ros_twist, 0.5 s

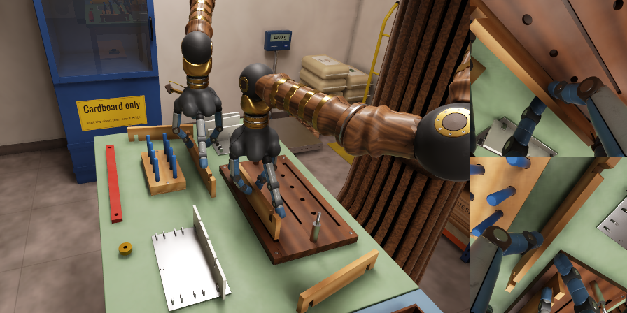R 592 -156 946, 0 0 -100, -98 17 0, 28, tips 0 -24 179, 146 0 157, 0 24 179, -146 0 157. L 507 69 923, -1 7 -100, -99 -12 0, 5, tips 0 12 177, 120 0 175, 0 -13 178, -128 0 172. Base. Camera 829 722 1475, -32 -78 -53, -94 35 5

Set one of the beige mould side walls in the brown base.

right_twist: {linear: {x: 0.000, y: 0.000, z: 0.000}, angular: {x: 0.00, y: 0.00, z: 0.00}}
right_gripper: {position: 0.028}
right_thumb: {thumb_x: 0.000, thumb_y: 0.000, thumb_z: 0.000}
right_index: {index_x: 0.000, index_y: 0.000, index_z: 0.000}
right_middle: {middle_x: 0.000, middle_y: 0.000, middle_z: 0.000}
right_ring: {ring_x: 0.000, ring_y: 0.000, ring_z: 0.000}
left_twist: {linear: {x: 0.000, y: 0.000, z: -0.012}, angular: {x: -0.08, y: 0.00, z: 0.00}}
left_gripper: {position: 0.000}
left_thumb: {thumb_x: 0.000, thumb_y: 0.000, thumb_z: 0.000}
left_index: {index_x: -0.003, index_y: -0.002, index_z: 0.000}
left_middle: {middle_x: 0.000, middle_y: 0.000, middle_z: 0.000}
left_ring: {ring_x: 0.000, ring_y: 0.000, ring_z: 0.000}
cmd_vel: {linear: {x: 0.000, y: 0.000}, angular: {z: 0.000}}
